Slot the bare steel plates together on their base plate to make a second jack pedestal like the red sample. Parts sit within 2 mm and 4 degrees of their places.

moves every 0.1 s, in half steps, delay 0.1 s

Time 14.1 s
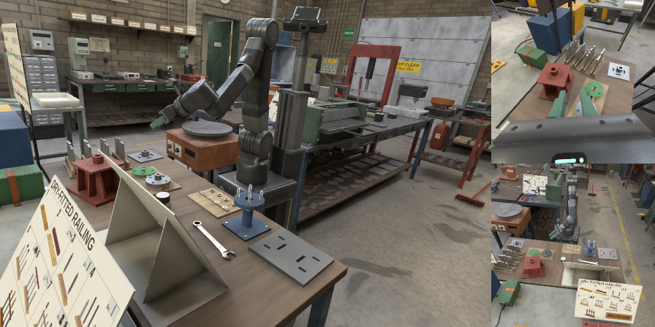C520 R420567510426560531534494594026e513479548

R411514556494524496500
R411516558496524496500
R411516560496524498500
R413518558496524498500
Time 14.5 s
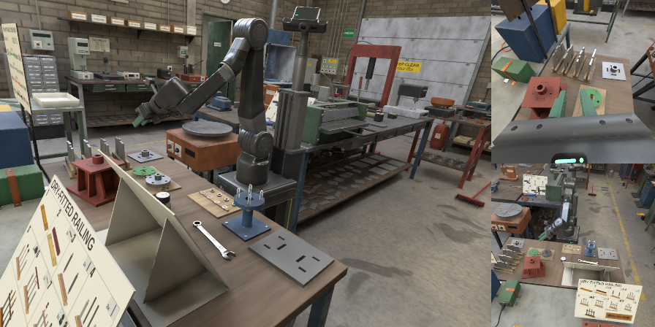C520 R401570522435564541551496586026e502480541

R413518560496522498500
R413520560496522500500
R415522560496522500500
R417524560498522500500
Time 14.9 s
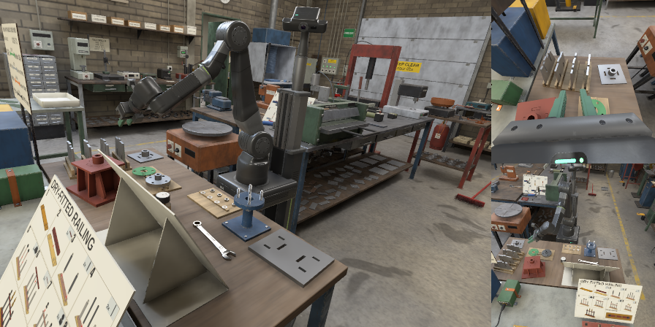C520 R382575535444566549565498576026e487484536

R419526562498520500500
R421530563498518500500
R425536563498516500500
R431540559498514502500
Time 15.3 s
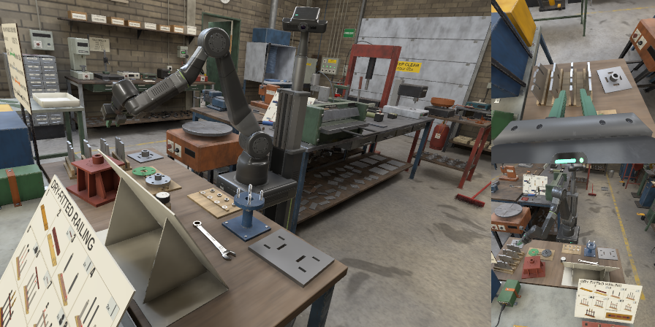C520 R365581548452568555575499566026e469491535

R445540549500510502500
R461538537500506502500
R478528526500504500500
R488518514
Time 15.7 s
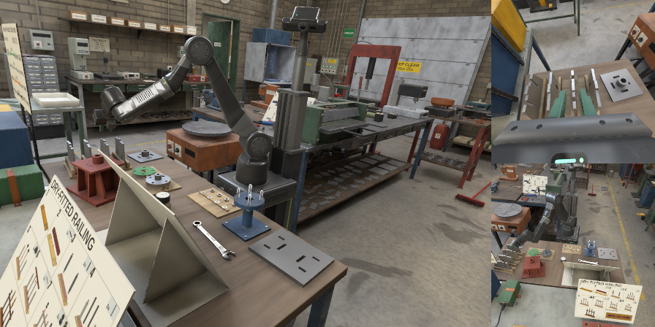C520 R354590558456568558580500560026e456499537

R496506506
hold
hold
hold
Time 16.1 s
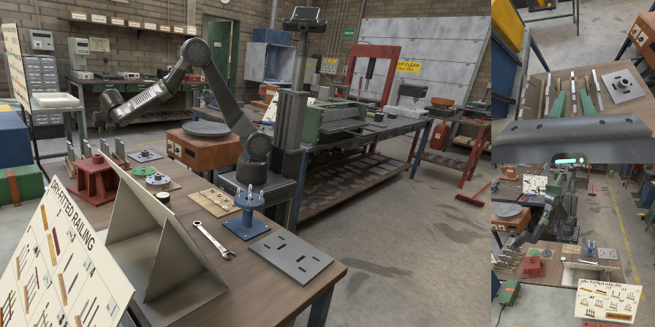C520 R353591560456568558580500560026e453501537

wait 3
R506498498
hold
R504496500
hold
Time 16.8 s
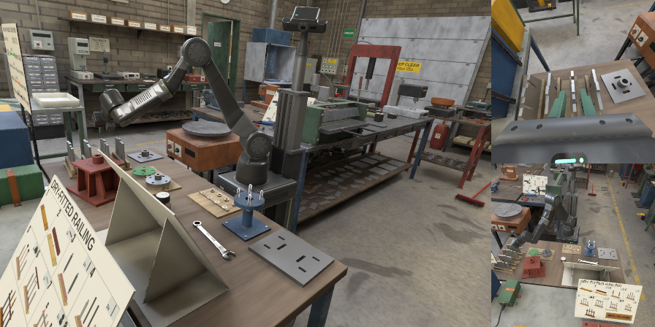C520 R353591559456568558580500560026e454501537

hold
R500506504
R496516508
R488532518500500502500
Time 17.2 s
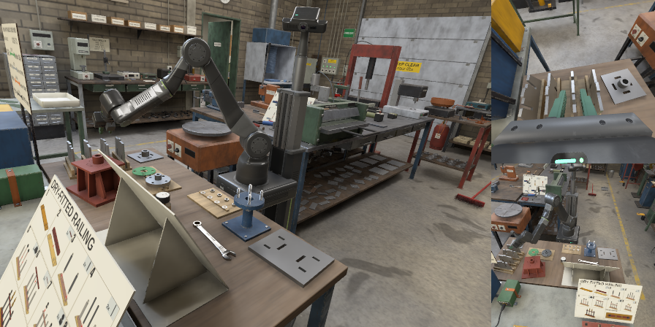C520 R353592560456568558580500560026e453501537

R482546524
R479556530
R479558530
R483550528
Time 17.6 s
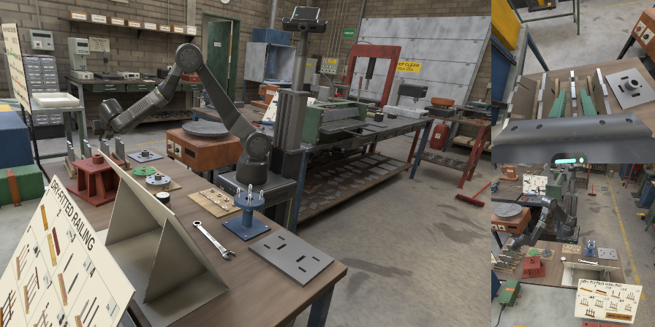C520 R348603565456568558580500560026e447506539

R488538522
R494524514
R496516508
hold
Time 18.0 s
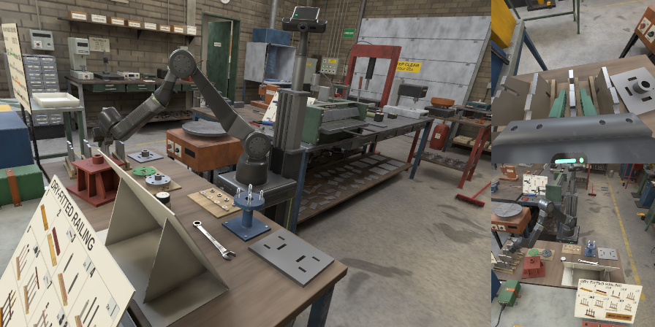C520 R345611570456568558580500560026e440512541

R502500502
hold
R502498500500500500474
hold
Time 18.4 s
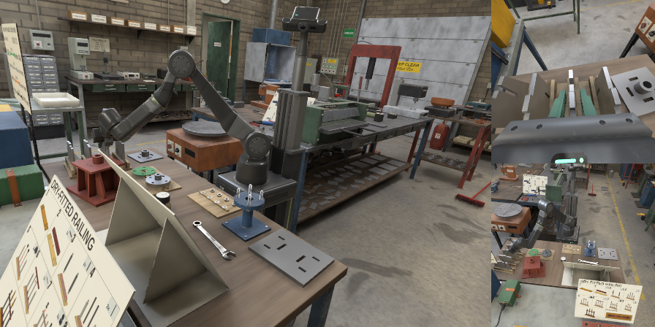C520 R345611570456568558580500560026e440512541

hold
hold
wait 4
R504486500
R504470500
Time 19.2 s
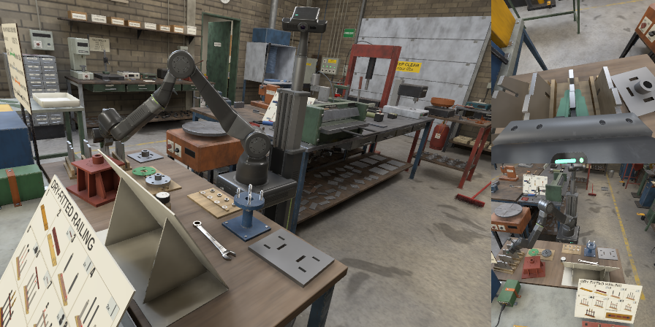C520 R345612570456568558580500560008e440513541

R502438500
R504414494500498502500
R518392476500490502500
R537388459500480500500
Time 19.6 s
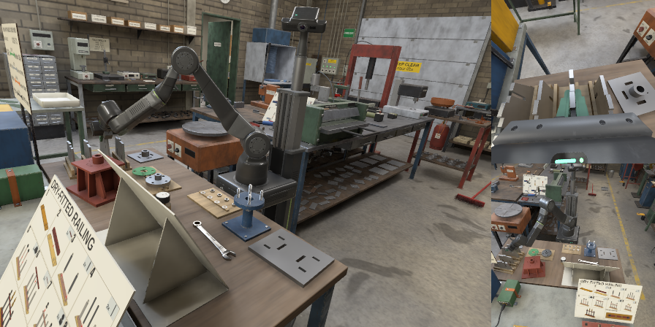C520 R345602570456568558579500561008e444508541

R557400437500470500500
R570422419502460500500
R580442411502456500500
R584454410500456500500
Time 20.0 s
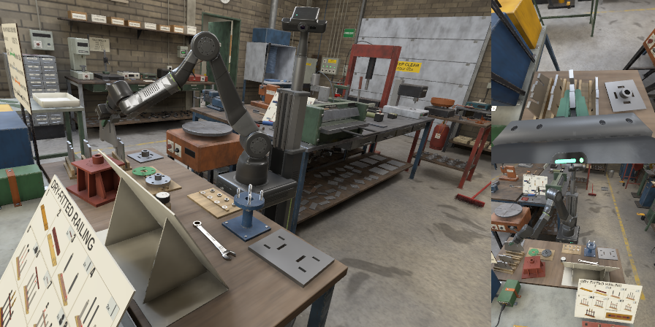C520 R355582557445568547565500576008e464493541

R586464410500454500500
R588470408500454500500
R592476408500454500500
R592482410500454500500
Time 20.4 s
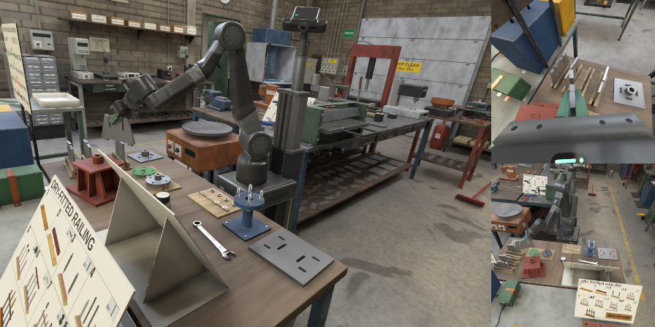C520 R373574538432568526536500593008e486484542

R594486410500454500500
R594490410500454500500
R594492410500454500500
R594496412500454500500
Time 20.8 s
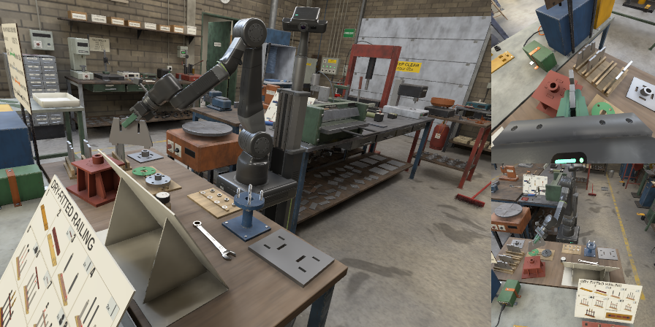C520 R392572518427568502503500600008e503480547

R594500412500454500500
R594504412500454500500
R594504410498452500500
R594506412498452502500
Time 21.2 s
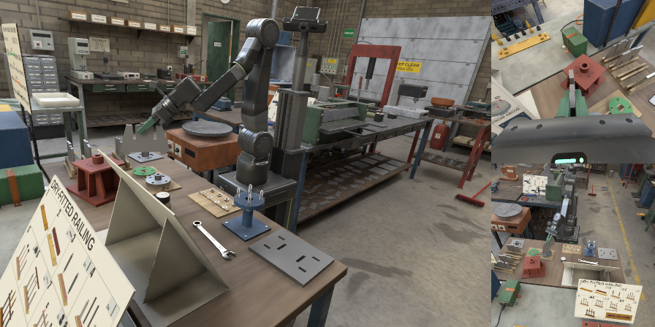C520 R412572500430568478470499595008e514478552

R592508412500454502500
R592510412500454500500
R592510412500452500500
R590510416500454500500
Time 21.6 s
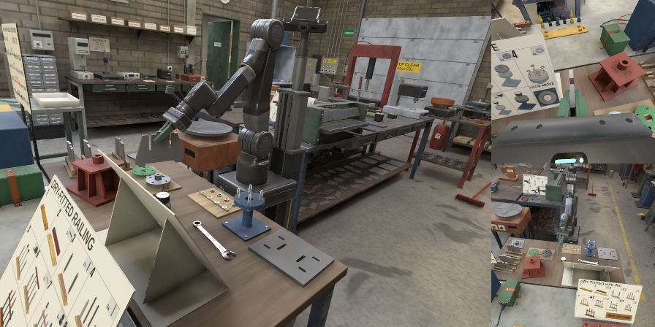C520 R431574481441568456440499580008e518478555

R581510422500458500500
R571510429500464498500
R571508431500464498500
R579510423500458498500
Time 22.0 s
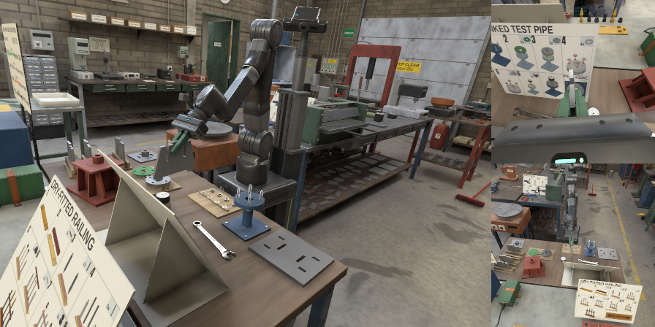C520 R448576464457568440418499558008e517478553

R588510416502454498500
R590512416502452498500
R590512418502452498500
R590510418500454500500
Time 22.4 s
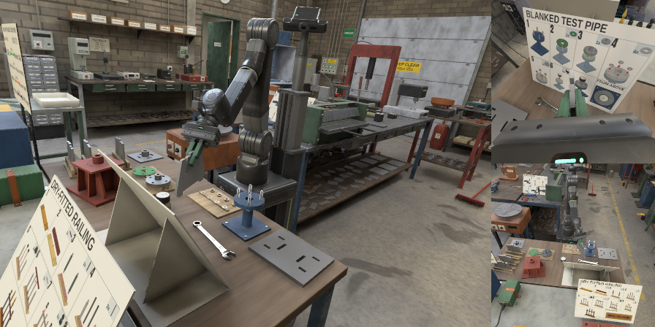C520 R466579447478568430404499529008e513479546

R591510422500454500500
R593510426498454500500
R595512430498454500500
R599512434500454500500
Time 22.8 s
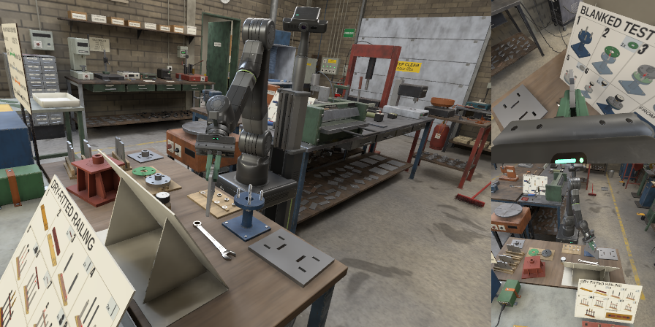C520 R485581429502568427400499496008e509481534

R603514444500454500500
R611514456498454500500
R621518470500454500500
R628522488502454500500
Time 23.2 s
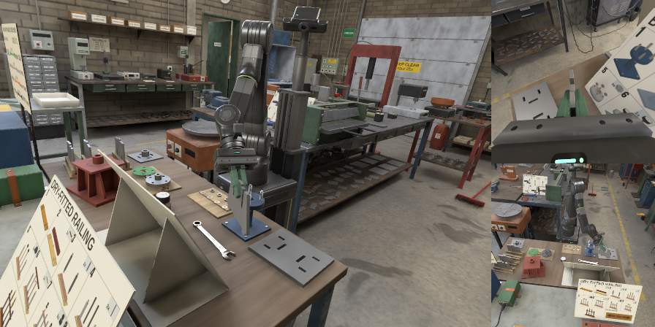C520 R507585416526568431407498463008e508484521

R626530504502456498500
R616540518502462498500
R592548522502470498500
R558556517502482498500
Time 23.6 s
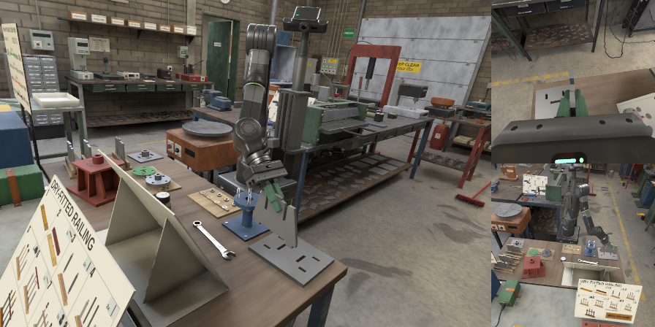C520 R533592415546568444423499436008e512487511

R526552510500492498500
R508538506500498500500
R500520504
hold
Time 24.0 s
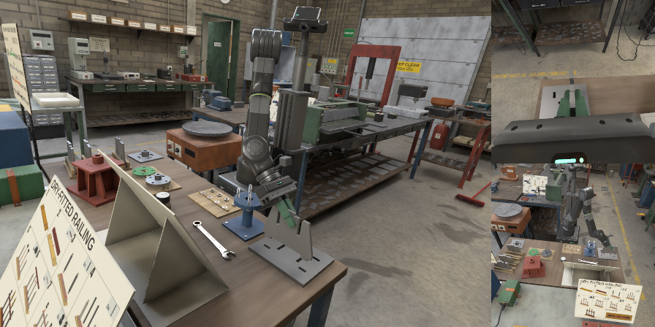C520 R542603417552568448429500430008e515492503

R498498504
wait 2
R500494504
hold
R498494506
R498494508
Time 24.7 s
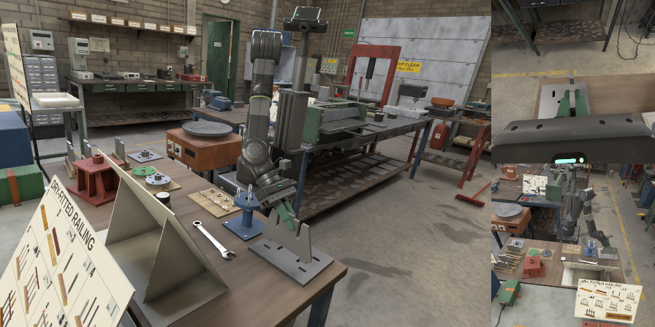C520 R541605417551568448429500430008e515492501

hold
hold
hold
R500510500504500496500
R500526498506500492500
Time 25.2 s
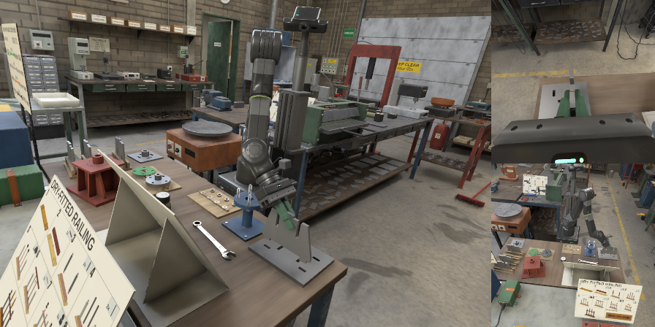C520 R541605417552568448429501430008e515492502

R500528498504500494500
R500516502
R500506506
R498500506
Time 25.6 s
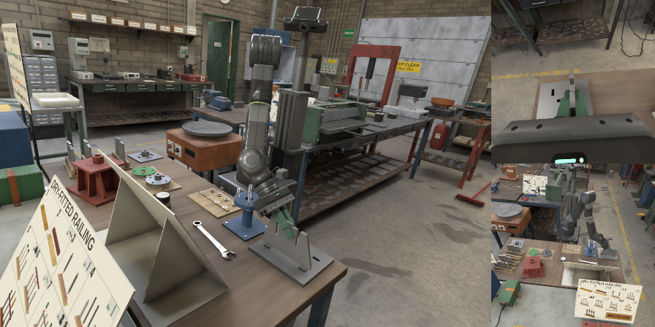C520 R542611417554568450429505430008e514496496

R496498502
R496496500
R494498498
R494498498
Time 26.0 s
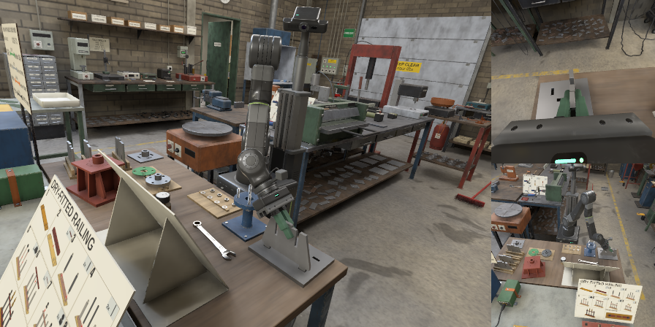C520 R541612417554568451429505430008e514496495

R498500500
R500498502496500502500
R504500506494500506500
R506502508492500506500
